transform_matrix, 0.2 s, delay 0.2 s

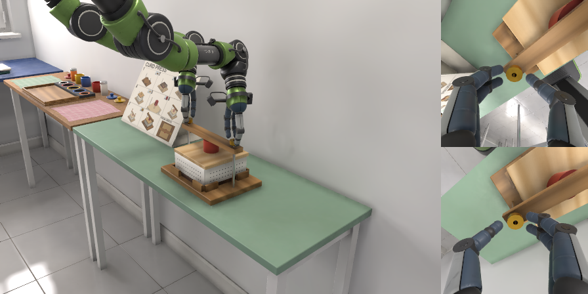R 629 -125 194, 2 5 -100, 42 90 5, 38, tips 0 -28 145, 12 27 147, -12 27 147. L 629 122 193, 4 4 -100, -71 -70 -5, 38, tips 0 28 146, 12 -27 147, -12 -27 147. Base. Camera -99 -971 631, 57 72 -39, 79 -62 1
right matrix: -0.906 0.423 0.019 0.629 0.424 0.904 0.049 -0.125 0.004 0.052 -0.999 0.194; gripper: 0.038; thumb: 0.000 -0.028 0.145; index: 0.012 0.027 0.147; middle: -0.012 0.027 0.147
left matrix: 0.703 -0.711 0.036 0.629 -0.712 -0.701 0.040 0.122 -0.003 -0.054 -0.999 0.193; gripper: 0.038; thumb: 0.000 0.028 0.146; index: 0.012 -0.027 0.147; middle: -0.012 -0.027 0.147
base: 0.000 0.000 0.000

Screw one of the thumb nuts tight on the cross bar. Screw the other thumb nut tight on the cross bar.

right matrix: -0.784 -0.620 -0.020 0.630 -0.620 0.784 0.031 -0.125 -0.003 0.036 -0.999 0.195; gripper: 0.039; index: 0.012 0.028 0.147
left matrix: 0.951 0.308 -0.006 0.629 0.308 -0.951 0.032 0.121 0.005 -0.032 -0.999 0.194; thumb: 0.000 0.029 0.146; middle: -0.012 -0.027 0.146
